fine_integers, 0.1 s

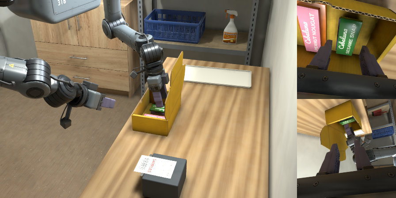R 312 -158 229, 3 81 -58, -100 2 -1, 33. L 318 172 63, 20 5 -98, -27 96 0, 59. Base. Camera 923 -836 784, -47 71 -52, 84 54 -2
31208,-15835,22905,-16283,16573,8244,3256,31829,17239,6303,-3973,29066,388,5902,0,0,0

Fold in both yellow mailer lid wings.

31204,-15825,22903,-16281,16575,8247,3256,30974,16986,10041,-3976,29066,406,3302,-8,-2,0
